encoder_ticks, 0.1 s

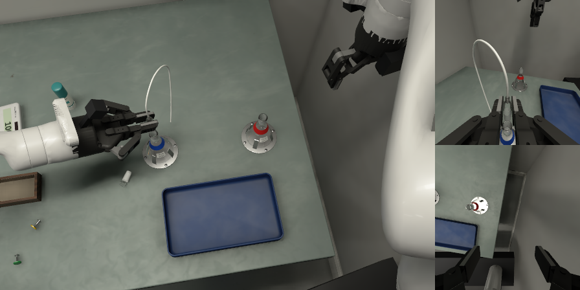R joints 33 22 67 84 -21 87 -147, 470 -414 283, 0 0 -100, 0 -100 0, 85. L joints -22 58 -53 96 -53 32 124, 567 -29 175, 8 -94 -34, -100 -9 0, 13. Camera 196 -62 886, 36 -12 -93, -34 -94 -1
2422,2304,2806,3005,1814,3035,379,85,1799,2704,1446,3146,1442,2416,3454,13

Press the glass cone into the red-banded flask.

2423,2304,2806,3005,1814,3035,379,85,1807,2694,1442,3144,1437,2412,3445,8
